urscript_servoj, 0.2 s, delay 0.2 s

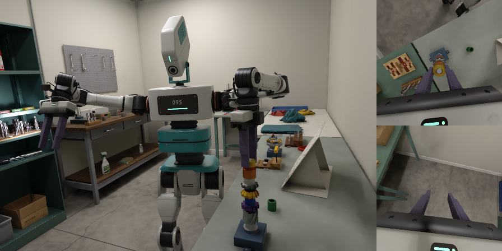R joints 116 62 -98 94 -95 83 40, 571 -381 1120, 46 -7 -88, -14 -99 0, 56. L joints 108 45 -99 72 -79 98 -92, 545 328 1055, 0 0 -100, -87 49 0, 38. Torso joints 376. Base. Camera 1312 314 1325, -96 -22 -19, -21 98 -7
servoj([2.0280, 1.0831, -1.7076, 1.6446, -1.6525, 1.4474, 0.6983]) # right
rq_move(143) # right
servoj([1.8879, 0.7844, -1.7250, 1.2651, -1.3785, 1.7069, -1.6021]) # left
rq_move(179) # left
set_torso([0.376])
set_base([0.000, 0.000, 0.0000])

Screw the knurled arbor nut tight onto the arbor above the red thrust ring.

servoj([2.0298, 1.0828, -1.7067, 1.6443, -1.6517, 1.4496, 0.6981]) # right
servoj([1.8757, 0.7936, -1.6991, 1.2774, -1.3948, 1.7109, -2.4274]) # left
rq_move(199) # left
